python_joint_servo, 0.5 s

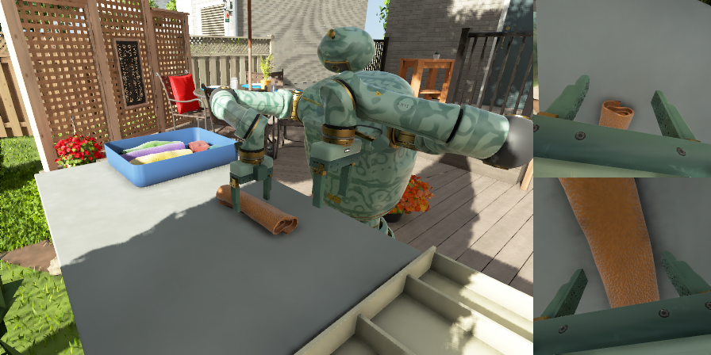R joints 117 10 -96 89 -114 104 133, 532 6 840, 0 -1 -100, -100 -5 0, 96. L joints 125 54 -87 115 148 -125 20, 494 244 938, 4 1 -100, 100 6 4, 81. Torso joints 149. Base. Camera 975 620 1232, -58 -72 -39, -78 62 1
right.servo_j([2.045, 0.174, -1.682, 1.549, -1.989, 1.808, 2.318])
right.gripper.move(0.096)
left.servo_j([2.182, 0.951, -1.511, 2.010, 2.577, -2.180, 0.341])
left.gripper.move(0.081)
torso.move(0.149)
base.move(0.000, 0.000, 0.000)

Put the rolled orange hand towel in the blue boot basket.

right.servo_j([1.996, 0.172, -1.702, 1.549, -2.017, 1.769, 2.340])
right.gripper.move(0.065)
left.servo_j([2.245, 0.999, -1.537, 1.998, 2.686, -2.249, 0.334])
left.gripper.move(0.080)
